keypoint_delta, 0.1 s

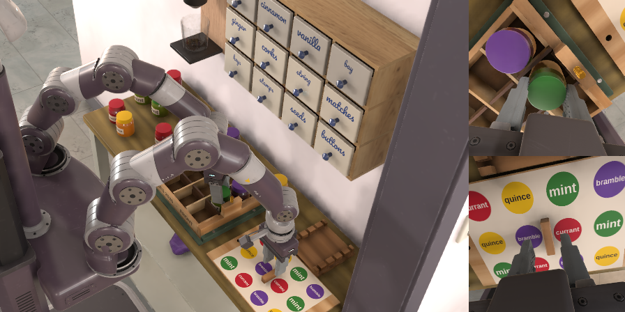R 154 1299 960, 0 100 1, 59 1 -81, 36. L 18 1277 1177, 10 99 -3, -29 0 -96, 47. Base. Camera 1357, 3 70 72, 100 -4 0

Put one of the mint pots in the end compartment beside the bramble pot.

R500500500 L500506500504500509498500491 B500500500
